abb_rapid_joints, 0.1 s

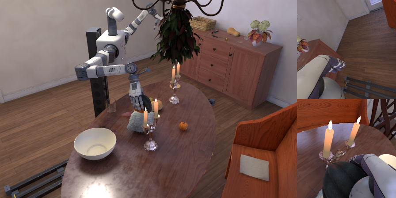R joints 81 104 -73 108 -116 82 -82, 407 -631 215, 31 14 -94, 7 -99 -13, 96, tips 15 -12 123, 22 111 122, 4 113 123, -13 108 121, -28 102 104. L joints -11 83 59 110 89 -102 15, 388 489 363, 0 0 -100, -100 0 0, 96, tips 15 12 123, 21 -106 124, 4 -106 125, -13 -107 122, -28 -104 102. Torso joints 646. Base. Camera 638 -1903 1045, -13 84 -53, 99 15 0
T_ROB_R: MoveAbsJ [81.5,104.1,-72.8,107.8,-115.6,82.2,-82.4], vmax, fine, tool0;
T_ROB_R: g_MoveTo 96.0;
T_ROB_R: Set_thumb [14.7,-12.0,122.6];
T_ROB_R: Set_index [21.6,110.8,121.7];
T_ROB_R: Set_middle [3.9,112.5,123.1];
T_ROB_R: Set_ring [-13.0,108.0,121.1];
T_ROB_R: Set_little [-27.8,101.8,103.7];
T_ROB_L: MoveAbsJ [-11.2,83.1,59.1,110.2,89.4,-101.6,14.5], vmax, fine, tool0;
T_ROB_L: g_MoveTo 96.0;
T_ROB_L: Set_thumb [15.0,12.0,123.1];
T_ROB_L: Set_index [21.1,-105.6,124.2];
T_ROB_L: Set_middle [4.0,-106.2,125.3];
T_ROB_L: Set_ring [-12.6,-106.9,121.5];
T_ROB_L: Set_little [-28.1,-104.4,102.2];
Set_torso [646.4];
Set_base [0.0,0.0,0.0];

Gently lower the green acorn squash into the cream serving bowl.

T_ROB_R: MoveAbsJ [81.3,111.8,-73.1,107.3,-113.2,78.3,-88.3], vmax, fine, tool0;
T_ROB_R: g_MoveTo 93.4;
T_ROB_R: Set_thumb [11.7,22.9,124.6];
T_ROB_R: Set_index [20.0,85.1,127.5];
T_ROB_R: Set_middle [5.4,94.6,126.0];
T_ROB_R: Set_ring [-11.0,98.0,123.2];
T_ROB_R: Set_little [-28.0,102.8,103.5];
T_ROB_L: MoveAbsJ [-11.2,83.0,59.1,110.1,89.3,-101.6,14.3], vmax, fine, tool0;
Set_base [-0.1,-0.1,0.0];
